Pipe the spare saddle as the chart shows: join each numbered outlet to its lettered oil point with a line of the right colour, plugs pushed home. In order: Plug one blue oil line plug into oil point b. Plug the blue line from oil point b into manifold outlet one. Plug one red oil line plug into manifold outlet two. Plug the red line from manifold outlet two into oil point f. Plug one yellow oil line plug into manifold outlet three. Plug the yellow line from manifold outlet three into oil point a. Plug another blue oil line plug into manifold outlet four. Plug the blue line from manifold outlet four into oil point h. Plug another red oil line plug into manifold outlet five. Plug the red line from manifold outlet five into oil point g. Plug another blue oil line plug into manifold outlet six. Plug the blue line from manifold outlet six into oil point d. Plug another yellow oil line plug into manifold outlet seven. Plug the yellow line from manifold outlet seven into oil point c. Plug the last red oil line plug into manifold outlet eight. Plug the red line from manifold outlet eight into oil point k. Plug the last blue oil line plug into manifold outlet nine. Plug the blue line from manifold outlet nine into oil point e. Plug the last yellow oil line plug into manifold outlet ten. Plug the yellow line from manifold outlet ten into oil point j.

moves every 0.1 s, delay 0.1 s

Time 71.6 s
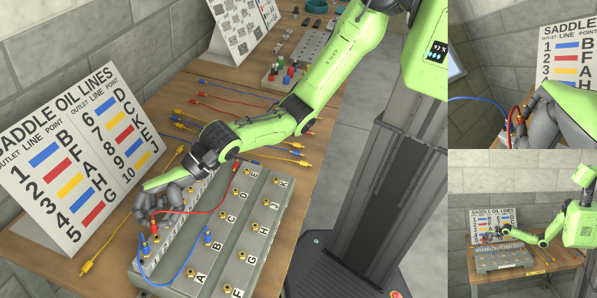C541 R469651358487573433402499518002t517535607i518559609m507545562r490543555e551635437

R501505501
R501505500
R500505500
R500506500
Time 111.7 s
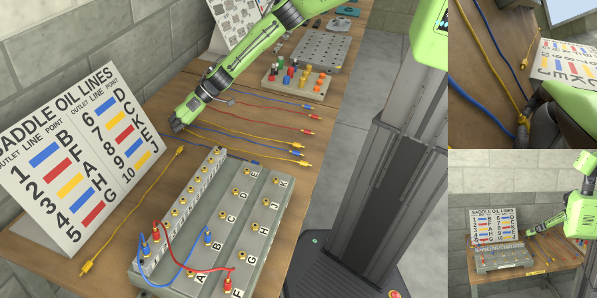C541 R467683483449582528451499413005t517532606i518561608m506543574r490540566e552593508

R501502502501495502500t501501499m500500497r500500497
R501502502502489504500
R501502502503484507500m500500497r500500497
R501502501504482509500m500500497r500501497
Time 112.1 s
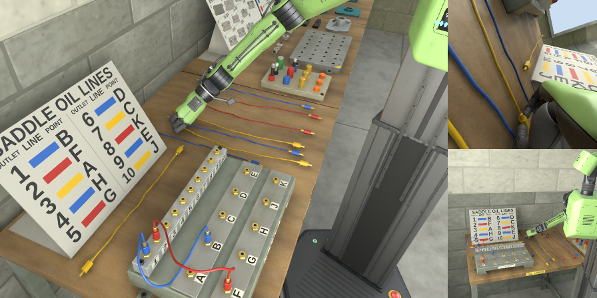C541 R467683483443579523461499408004t518533605i518561607m506543571r490540563e552593508

R501502501504481511500
R502502501503482512500
R502502502502485512500
R501502502502489510500
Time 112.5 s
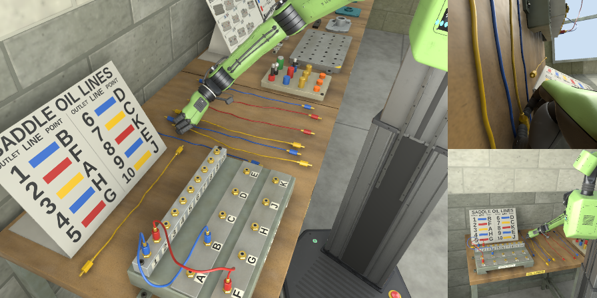C541 R467682483427568509487499401004t518533605i518561607m506543569r490541561e553596507

R501501501501494506500
hold
hold
R500501501
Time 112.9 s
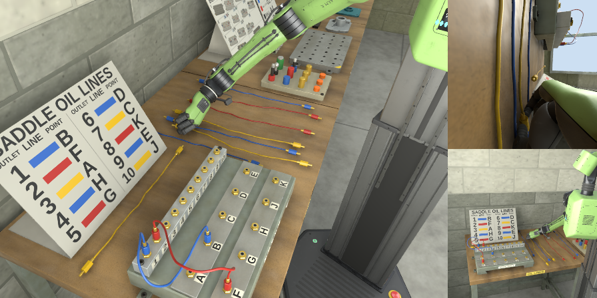C541 R467682482421562504495499400004t517533605i518561607m506543569r490541561e554598505

Rt501502500i501495499
Rt501508497i502490496
R500499502501499500500t502515492i503484491m500501498r500500499
R503488507502495497500t503519490i504481489m500500497r500501497
R505476507501492493500m500500497
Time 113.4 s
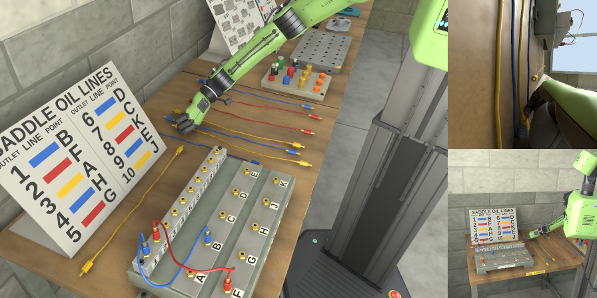C541 R467682483421562504495500400003t517533606i519559607m506544568r490541561e554598505

R503471488494494489500t502517491i502484491m500500497r500501497
R500473465486499487500t501513494i502488494m500500497r500501498
R497475451482504485500t500508496i502492496r500501498
R496475446480508483500t500509495m500501498
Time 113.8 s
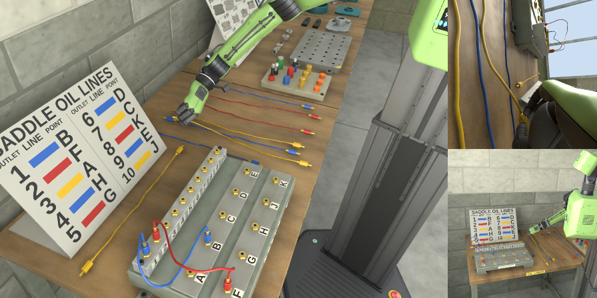C541 R468672477431572493502491400001t519534606i518558607m506544564r490543557e549586511

R496475444479509483500t500511494i502490494
R497476444479510484500t501514493i502488493
R498477444479512484500t501516491i502486491
R499479445479514485500t502517490i502485490
